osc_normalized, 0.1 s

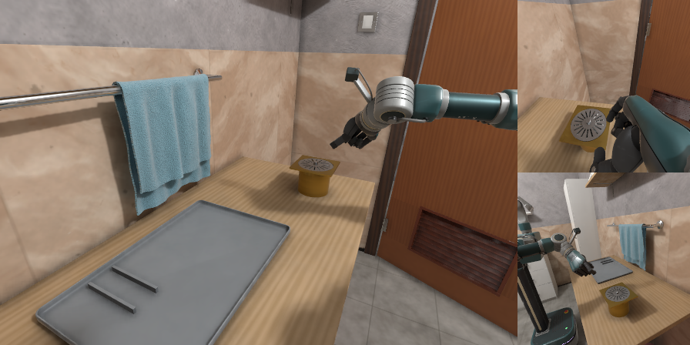R 421 -547 192, 63 -3 -77, -5 -100 0, 28, tips 16 17 106, 16 77 108, 7 44 75, -10 40 66, -21 39 59. Base. Camera 245 181 418, 45 -80 -40, -87 -50 2

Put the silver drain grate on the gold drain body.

done
